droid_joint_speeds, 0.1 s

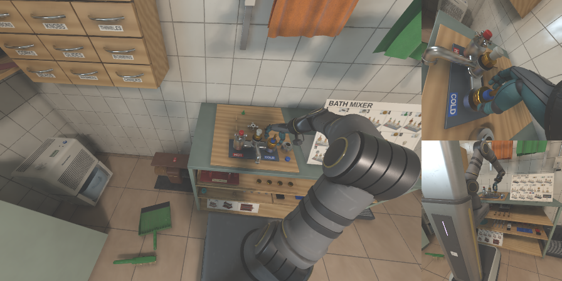R joints 36 21 14 103 40 51 -96, 488 -75 864, 0 0 -100, 67 75 0, 47, tips 13 9 105, 18 69 105, 3 69 105. Torso joints 438. Base. Camera 16 165 1405, 63 6 -77, 9 -100 0

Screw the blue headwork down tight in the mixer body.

[-0.14, 0.79, 0.19, -1.19, -0.77, 1.38, -1.02, 0.42, 0.000, 0.000, 0.000, 0.000, 0.000, 0.000, 0.000, 0.000, 0.000, 0.000, 0.000, 0.000, 0.00]
